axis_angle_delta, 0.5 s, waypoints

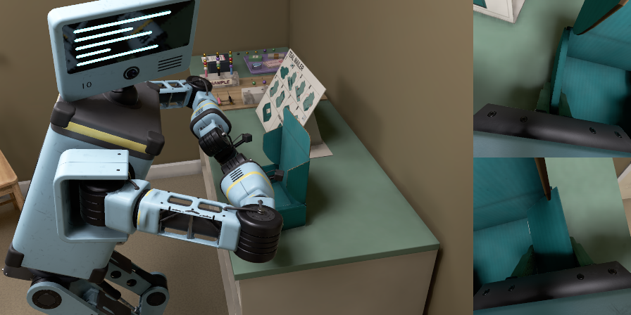R 487 -62 38, 49 3 -87, 7 -100 1, 61. L 465 146 26, 57 5 -82, 8 -100 0, 9. Base. Camera 233 -1115 918, 12 84 -53, 98 -17 -5

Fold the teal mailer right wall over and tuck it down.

right position: 0.3 -0.5 -1.1; rotation: -0.03 0.99 -0.10 6.5; gripper: 4.8
left position: 0.0 0.1 -0.4; rotation: 0.19 -0.82 -0.54 1.1; gripper: 0.7
